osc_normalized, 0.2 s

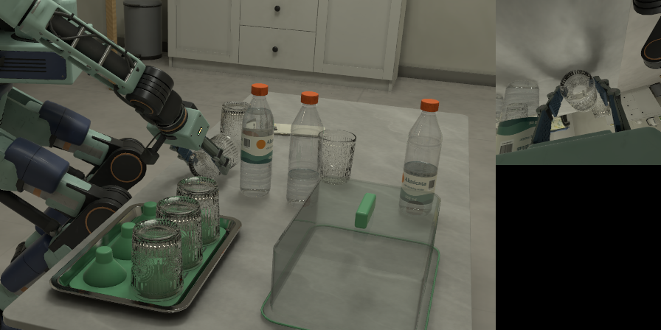R 377 -156 489, 35 61 -71, -86 50 1, 71. Base. Camera 384 -1471 1005, 6 93 -37, 100 -5 4

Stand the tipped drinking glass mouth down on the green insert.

[-0.004, -0.022, 0.103, -0.025, 0.013, -0.007, 0.08, 0.000, 0.000, 0.000]
